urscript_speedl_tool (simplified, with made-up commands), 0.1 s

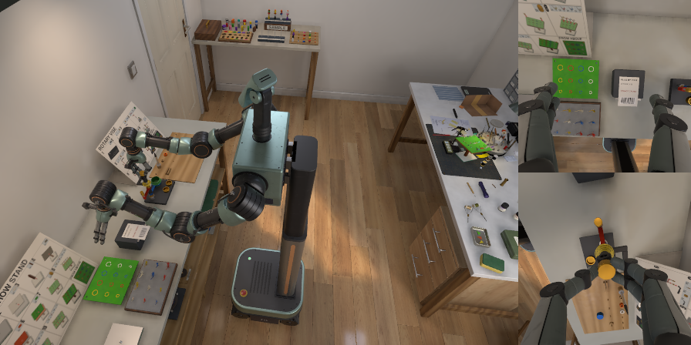R -576 1156 1019, -3 100 1, -97 -3 23, 15, tips 0 -16 144, 12 16 146, -12 16 146. L -616 1096 681, -29 96 4, 14 0 99, 126, tips 0 75 145, 12 -74 147, -12 -74 147. Base. Camera 1384, 0 75 66, 100 0 0

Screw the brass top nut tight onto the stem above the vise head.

right: speedl(in_tool([0.003, 0.005, 0.001, 0.00, -0.07, 2.01]), a=5)
right: rq_move(255)
right: set_thumb([0.000, 0.000, 0.000])
right: set_index([0.000, 0.000, 0.000])
right: set_middle([0.000, 0.000, 0.000])
left: speedl(in_tool([0.000, 0.000, 0.000, 0.00, 0.00, 0.00]), a=5)
left: rq_move(0)
left: set_thumb([0.000, 0.000, 0.000])
left: set_index([0.000, 0.000, 0.000])
left: set_middle([0.000, 0.000, 0.000])
set_base([0.000, 0.000, 0.00])
